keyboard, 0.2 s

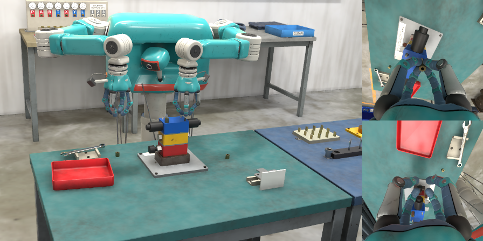R -180 496 1446, 0 100 0, 27 0 96, 23, tips 0 -18 123, 18 0 123, 0 18 123, -18 0 123. L 43 510 1517, 1 100 0, 100 -1 -4, 9, tips 0 11 123, 11 0 123, 0 -11 123, -11 0 123. Base. Camera 707, 2 34 94, 100 -5 0

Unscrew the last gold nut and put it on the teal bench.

R> d45 w13 e9 x1 L> d33 r7 w4 e4 x9
